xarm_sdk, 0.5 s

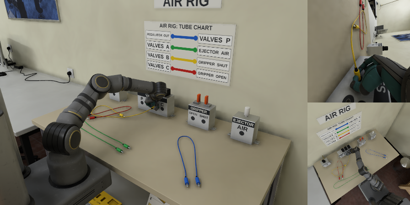R 662 75 40, 56 4 -82, -6 100 1, 4, tips 16 26 90, 16 46 92, 5 38 53. Base. Camera -294 -699 602, 71 58 -40, 62 -78 -3
arm.set_servo_cartesian([661.5, 75.3, 39.8, 179.5, 34.5, -176.6])
arm.set_gripper_position(41)
arm.move_thumb(16.3, 25.6, 90.5)
arm.move_index(15.9, 46.3, 92.2)
arm.move_middle(5.5, 37.9, 52.6)
base.move(0.0, 0.0, 0.0)

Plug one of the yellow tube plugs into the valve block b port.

arm.set_servo_cartesian([666.0, 73.4, 40.1, 179.6, 34.8, -176.8])
arm.set_gripper_position(0)
arm.move_thumb(18.0, 47.5, 76.5)
arm.move_index(21.0, 25.2, 75.2)
arm.move_middle(5.5, 37.9, 52.7)
base.move(0.3, -0.1, 0.0)
